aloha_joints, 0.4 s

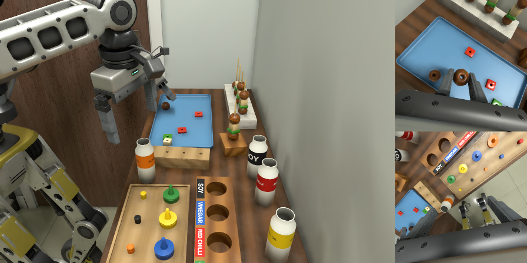R joints 112 25 -92 76 -70 97 -113, 497 -100 261, 1 9 -100, -24 -97 -9, 110. L joints 91 79 -100 132 -130 85 93, 408 362 95, 46 34 -82, 59 -81 0, 31. Torso joints 388. Base. Camera 743 -558 551, -21 82 -53, 97 25 0
[1.594, 1.378, -1.738, 2.308, -2.272, 1.477, 1.629, 0.28, 1.948, 0.436, -1.600, 1.328, -1.221, 1.697, -1.972, 1.00, 0.388, 0.000, 0.000, 0.000]

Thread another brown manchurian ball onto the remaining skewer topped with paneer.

[1.660, 1.352, -1.645, 2.019, -2.135, 1.407, 1.333, 0.25, 1.948, 0.436, -1.601, 1.327, -1.221, 1.697, -1.972, 1.00, 0.388, 0.000, 0.000, 0.000]
